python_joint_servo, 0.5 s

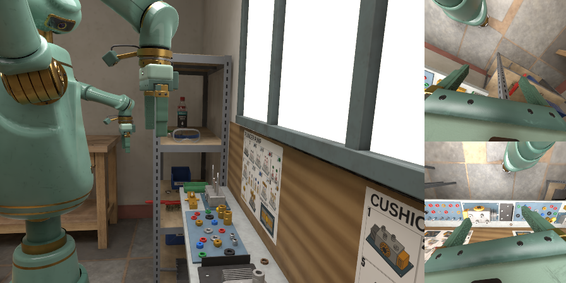R joints 17 137 -17 130 150 -77 39, 276 -402 414, 0 0 -100, 0 100 0, 110. L joints 75 92 -89 130 106 -90 68, 294 399 221, 1 -1 -100, -3 100 -1, 110. Torso joints 435. Base. Camera 162 -982 480, 38 91 -16, 92 -38 3
right.servo_j([0.302, 2.383, -0.298, 2.268, 2.618, -1.337, 0.689])
right.gripper.move(0.110)
left.servo_j([1.315, 1.608, -1.558, 2.266, 1.852, -1.576, 1.178])
left.gripper.move(0.110)
torso.move(0.435)
base.move(0.000, 0.000, 0.000)

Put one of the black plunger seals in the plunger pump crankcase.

right.servo_j([0.304, 2.383, -0.299, 2.269, 2.618, -1.337, 0.689])
left.servo_j([1.315, 1.609, -1.558, 2.267, 1.852, -1.575, 1.178])
base.move(0.035, -0.071, -0.101)
